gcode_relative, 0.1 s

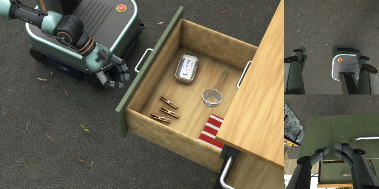R 473 -408 160, 71 0 -71, 0 100 0, 12, tips 0 -15 145, 12 14 146, -12 14 146. L 432 237 204, 0 0 -100, 0 -100 0, 126, tips 0 75 145, 12 -74 147, -12 -74 147. Camera 894 -980 1305, -26 42 -87, 88 47 -3

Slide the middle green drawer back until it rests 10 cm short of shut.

T1 G91 G1 X0.0 Y0.1 Z-3.8 A0.0 B0.0 C0.0 S12.7
T2 G91 G1 X0.1 Y0.0 Z-2.9
